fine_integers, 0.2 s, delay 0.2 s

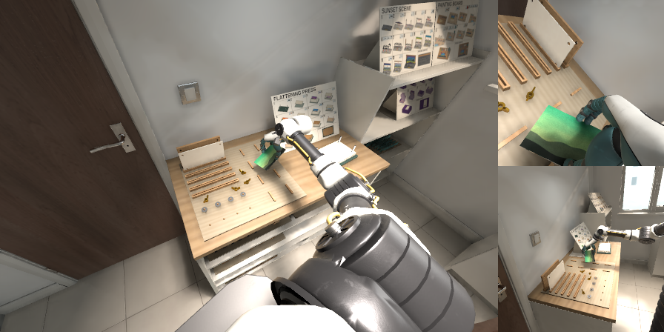R 490 -548 109, 0 0 -100, 100 9 0, 60, tips 15 11 124, 24 84 126, 6 88 125, -10 42 58, -22 41 52. Base. Head -40 46. Camera 55 -53 708, 53 -45 -72, -64 -77 0
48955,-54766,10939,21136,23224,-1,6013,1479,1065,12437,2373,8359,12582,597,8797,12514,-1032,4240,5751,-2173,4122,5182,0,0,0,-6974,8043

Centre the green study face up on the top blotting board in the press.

48996,-54934,10849,21146,23225,22,4532,1480,1472,12425,2374,8340,12581,596,8483,12484,-1062,4182,5737,-2123,4081,5204,167,-7289,-762,-6976,8042
